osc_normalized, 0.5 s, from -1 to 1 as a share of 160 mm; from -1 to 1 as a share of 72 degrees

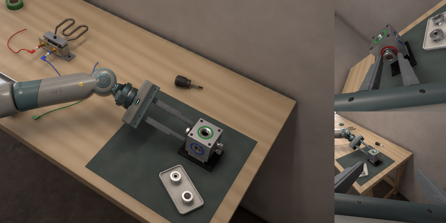R 439 -563 335, 73 54 -43, 57 -82 -7, 128. L 697 -166 63, 12 -94 -33, -85 7 -51, 37. Camera 125 -377 906, 56 26 -78, 48 -87 5

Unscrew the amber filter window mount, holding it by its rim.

[0.002, 0.002, 0.000, 0.000, 0.000, 0.000, -1.00, 0.004, 0.004, 0.007, -0.023, -0.322, 0.003, 0.43]
